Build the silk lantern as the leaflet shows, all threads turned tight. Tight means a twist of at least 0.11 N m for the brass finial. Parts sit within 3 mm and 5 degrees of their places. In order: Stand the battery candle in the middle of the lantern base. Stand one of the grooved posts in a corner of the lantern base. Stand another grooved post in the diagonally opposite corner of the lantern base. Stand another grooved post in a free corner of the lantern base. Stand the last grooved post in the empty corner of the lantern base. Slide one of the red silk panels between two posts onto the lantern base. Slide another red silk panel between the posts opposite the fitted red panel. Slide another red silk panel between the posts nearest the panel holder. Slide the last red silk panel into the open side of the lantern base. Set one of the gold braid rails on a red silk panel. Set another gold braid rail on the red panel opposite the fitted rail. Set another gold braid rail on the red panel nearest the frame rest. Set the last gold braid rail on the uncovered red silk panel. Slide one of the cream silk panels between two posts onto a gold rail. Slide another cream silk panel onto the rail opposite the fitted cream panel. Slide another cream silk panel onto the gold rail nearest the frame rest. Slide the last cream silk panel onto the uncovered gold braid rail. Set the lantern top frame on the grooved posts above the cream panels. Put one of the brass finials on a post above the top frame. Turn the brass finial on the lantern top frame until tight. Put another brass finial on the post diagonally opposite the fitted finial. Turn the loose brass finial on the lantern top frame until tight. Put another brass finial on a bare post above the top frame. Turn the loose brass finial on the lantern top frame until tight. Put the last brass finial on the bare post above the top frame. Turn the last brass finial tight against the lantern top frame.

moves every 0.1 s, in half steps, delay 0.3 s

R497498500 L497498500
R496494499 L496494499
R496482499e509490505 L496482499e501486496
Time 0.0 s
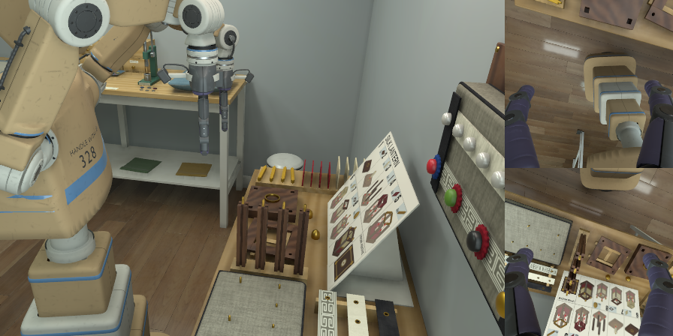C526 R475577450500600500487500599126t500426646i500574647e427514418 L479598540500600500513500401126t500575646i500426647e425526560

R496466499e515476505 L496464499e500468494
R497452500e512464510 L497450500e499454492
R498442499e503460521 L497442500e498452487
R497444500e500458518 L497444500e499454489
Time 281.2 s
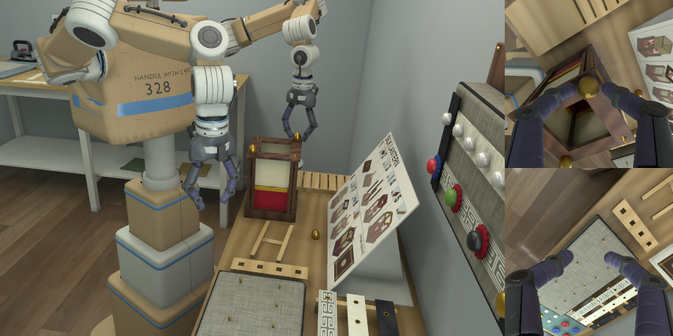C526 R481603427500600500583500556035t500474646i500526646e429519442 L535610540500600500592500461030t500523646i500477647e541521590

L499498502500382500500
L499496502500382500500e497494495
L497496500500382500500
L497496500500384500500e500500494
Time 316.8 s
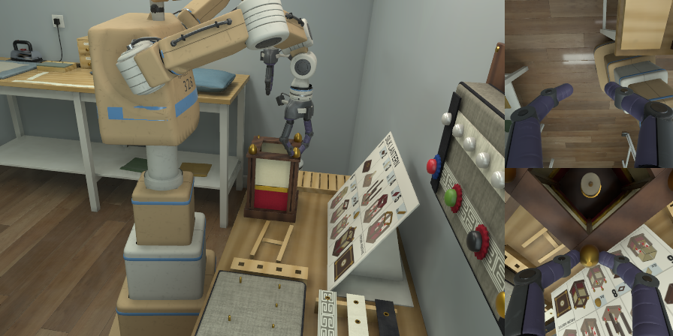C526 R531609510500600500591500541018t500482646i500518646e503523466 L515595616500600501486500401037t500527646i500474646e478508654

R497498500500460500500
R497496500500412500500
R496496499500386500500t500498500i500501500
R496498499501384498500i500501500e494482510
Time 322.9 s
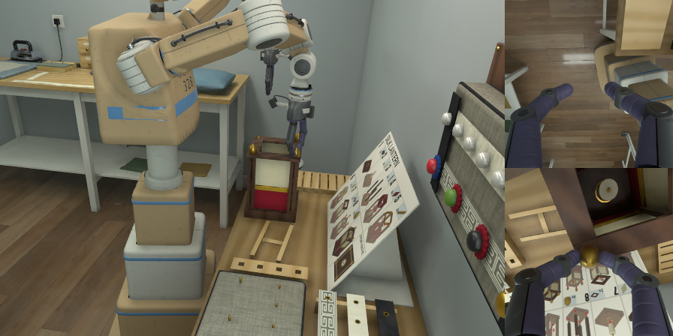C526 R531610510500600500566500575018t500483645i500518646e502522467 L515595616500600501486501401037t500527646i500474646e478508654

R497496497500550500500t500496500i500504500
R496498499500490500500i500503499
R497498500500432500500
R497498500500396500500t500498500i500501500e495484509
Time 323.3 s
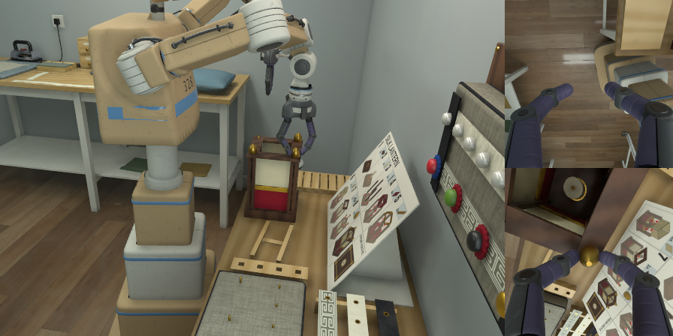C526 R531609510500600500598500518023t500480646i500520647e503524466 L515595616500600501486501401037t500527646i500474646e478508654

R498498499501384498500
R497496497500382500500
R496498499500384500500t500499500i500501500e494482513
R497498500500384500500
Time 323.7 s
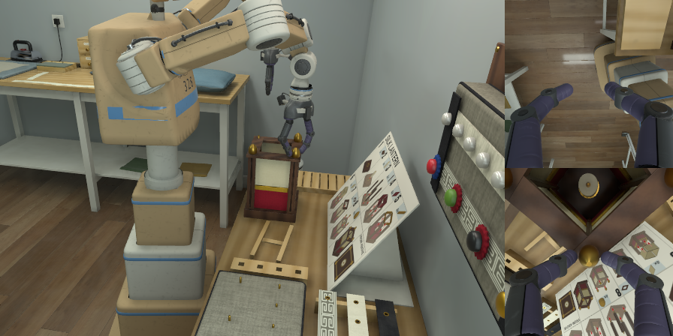C526 R531609510500600500570500572028t500478646i500522646e502521467 L515595616500600501486501401037t500527646i500474646e478508654

R497498500500384500500
R498496499500382500500
R498496499500382500500e491480516
R497496497500382500500e495488512
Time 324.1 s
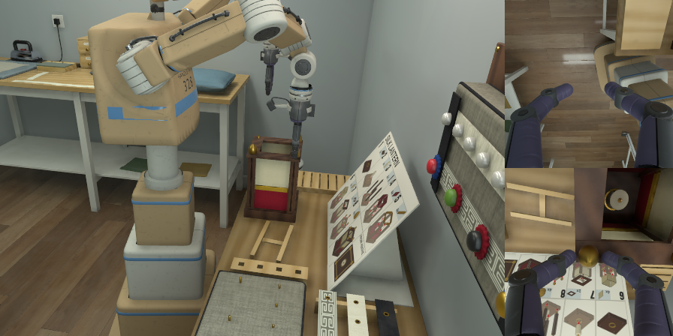C526 R531609510500600500495500600029t500477646i500523646e501517469 L515595616500600501486501401037t500527646i500474646e478508654

R496498499500384500500
R497498500500382500500e502504504
R498498499500382500500
R498498499500382500500e503504503
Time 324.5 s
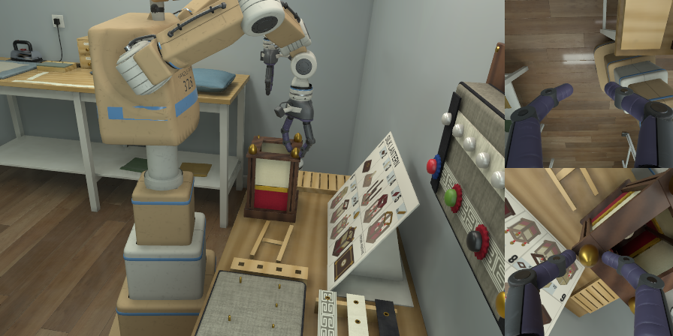C526 R531609510500600500423500563030t500477646i500523646e499514471 L515595616500600501486501401037t500527646i500474646e478508654

R497496500500384500500
R496498499500382500500e506508500
R496498499500382500500
R498498499500384500500e503506500
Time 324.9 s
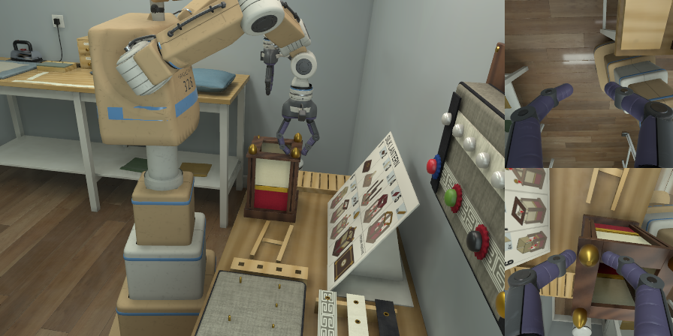C526 R531609510500600499401500485030t500477646i500523646e499514471 L515595616500600501486501401037t500527646i500474646e478508654

R498498499500384500500
R498498499500382500500e503506500
R498496499501384498500
R497498500502384501500e501504498
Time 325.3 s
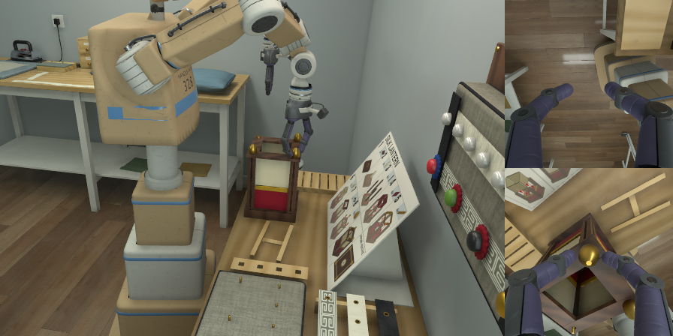C526 R531610510500600499445499416030t500477646i500523646e499514471 L515595616500600501486501401037t500527646i500474646e478508654

R496498499500382500500
R496498499500382500500e503506500
R498496499500382500500
R498498499500382500500t500504500i500496500
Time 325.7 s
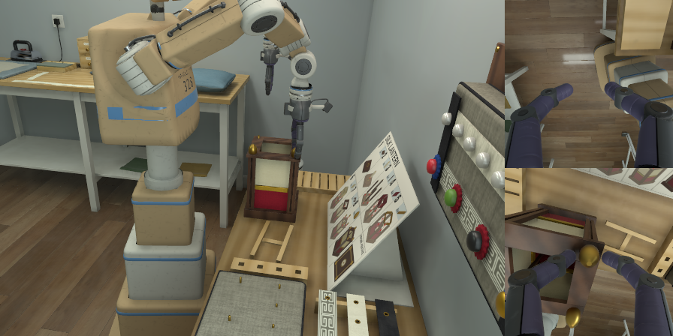C526 R531610510500600500524500403030t500477646i500523646e499514471 L515595616500600501486501401037t500527646i500474646e478508654

R498498499500382500500
R496498499502410501500t500504500i500496500
R498498499502452501500t500504500i500496500
R498498499t500505500i500496500
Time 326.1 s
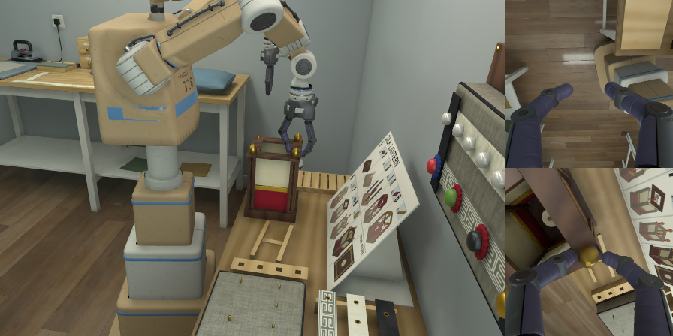C526 R531609510500600500588500453024t500479646i500521646e498513472 L515595616500600501486501401037t500527646i500474646e478508654

Rt500502499i500496499
Rt500509496i500488495
R498498499500526500500t500514494i500479491
R497496497500570500500t500516493i500477490
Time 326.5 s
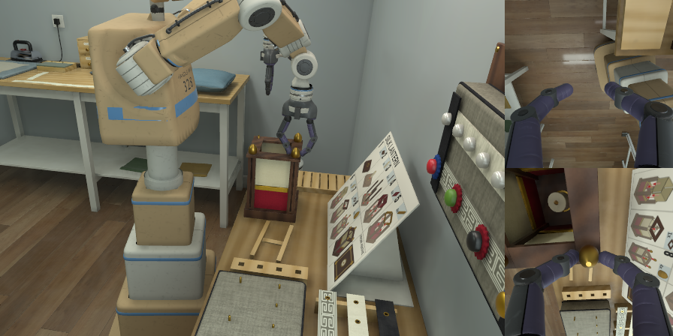C526 R531609510500600501596500473021t500481646i500519647e498512472 L515595616500600501486501401037t500527646i500474646e478508654

R497496497500604497500t500516494
R497496497498614499500
R496496499500616500500
R496496499500618500500
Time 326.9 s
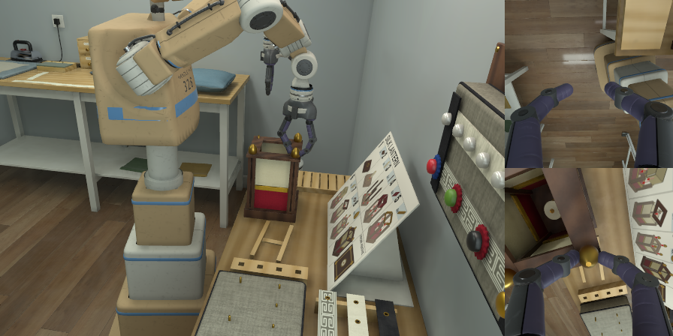C526 R531610510500600501577500436018t500482646i500517646e499514471 L515595616500600501486500401037t500527646i500474646e478508654

R497496497500616500500
R497496497500616500500
R496496499498616499500e507514501
R497496500498616499500
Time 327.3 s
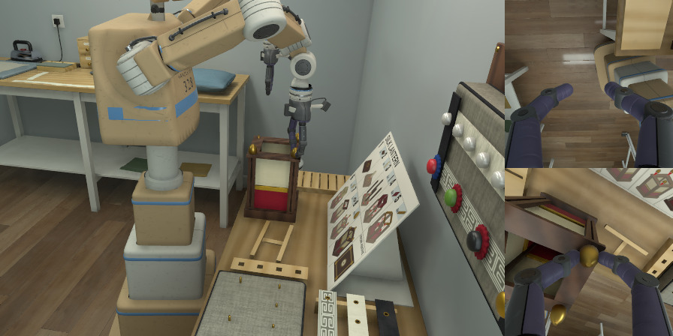C526 R531610510500600500504500400018t500482646i500517646e501518468 L515595616500600501486501401037t500527646i500474646e478508654

R497496500500616500500
R497496500500618500500e505508504
R496496499500618500500e502500507
R497496500500618500500e502500507
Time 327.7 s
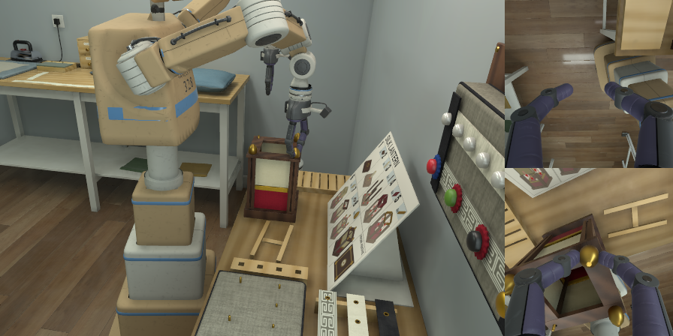C526 R531610510501600500429500430018t500483646i500517646e502521467 L515595616500600501486501401037t500527646i500474646e478508654

R497496500500616500500e502502504
R497496500500616500500e502500507
R497496500500616500500e500498506
R497496500500616500500
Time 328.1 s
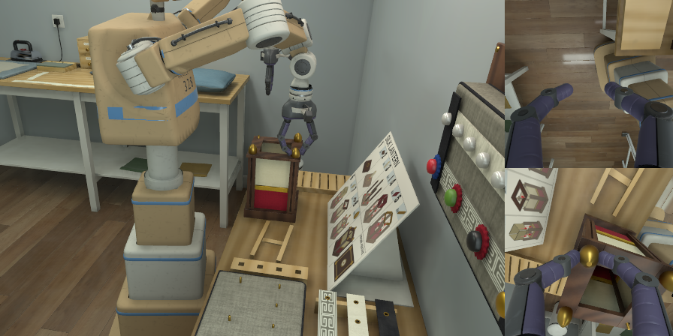C526 R531610510500600499400500506018t500483646i500517646e502521468 L515595616500600501486501401037t500527646i500474646e478508654

R497496500500616500500e502502504
R497496500500616500500
R497496500500616500500e500498506
R497496500500618500500
